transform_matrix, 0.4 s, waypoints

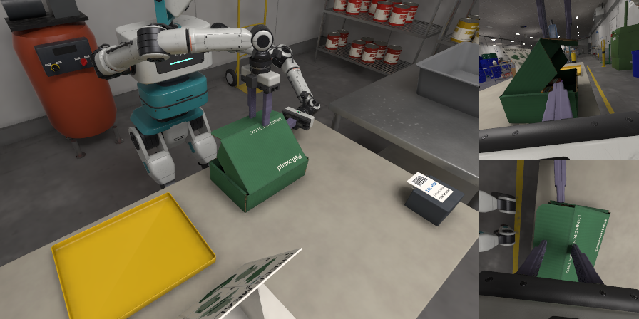R 510 75 212, 5 0 -100, 100 2 5, 56. L 502 187 98, 18 -98 2, -98 -19 -1, 0. Base. Camera 1111 -498 734, -59 48 -65, 63 78 1
right matrix: -0.015 0.999 0.050 0.510 1.000 0.015 -0.002 0.075 -0.003 0.050 -0.999 0.212; gripper: 0.056
left matrix: -0.010 -0.983 0.185 0.502 0.014 -0.185 -0.983 0.187 1.000 -0.007 0.015 0.098; gripper: 0.000
base: 0.000 0.000 0.000

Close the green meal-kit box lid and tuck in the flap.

right matrix: -0.014 0.932 0.362 0.506 1.000 0.014 0.004 0.075 -0.001 0.363 -0.932 0.185
left matrix: 0.002 -0.983 0.186 0.501 -0.002 -0.186 -0.983 0.187 1.000 0.001 -0.003 0.090
